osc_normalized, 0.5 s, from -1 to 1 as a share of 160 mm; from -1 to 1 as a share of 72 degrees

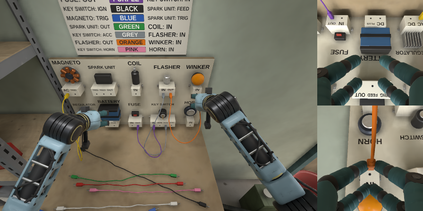R 631 -171 1100, 83 1 -56, -1 100 0, 6, tips 18 -9 131, 19 12 131, -19 5 129, -19 -5 130. L 566 241 1067, 79 0 -61, 0 100 0, 24, tips 19 20 131, 19 -20 131, -19 -19 131, -19 19 131. Base. Head 0 41. Camera 138 0 1500, 75 0 -66, 0 -100 0

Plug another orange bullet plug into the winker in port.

[0.145, -0.011, 0.025, -0.016, -0.106, 0.082, 1.00, -0.001, 0.037, -0.032, 0.000, -0.038, -0.041, 0.000, -0.042, -0.046, 0.000, 0.042, -0.046, -0.001, -0.003, 0.001, 0.000, 0.000, 0.000, 0.58, 0.000, 0.000, 0.000, 0.000, 0.000, 0.000, 0.000, 0.000, 0.000, 0.000, 0.000, 0.000, 0.000, 0.000, 0.000, 0.000, 0.000]
